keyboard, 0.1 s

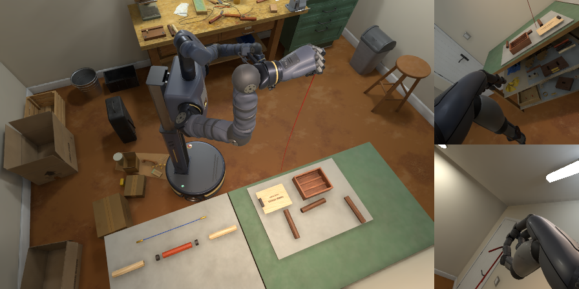R 283 465 517, 79 57 21, 55 -82 15, 0, tips 17 41 107, 19 51 108, 6 45 63, -10 43 56, -22 42 51. L 307 1115 1082, 14 97 -22, -52 26 82, 96, tips 15 12 123, 21 -106 124, 4 -106 125, -13 -107 122, -28 -104 102. Base. Camera 2170, 0 87 50, 100 0 0

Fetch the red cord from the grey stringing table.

R> s1 L> s1 B 1 0 0.1
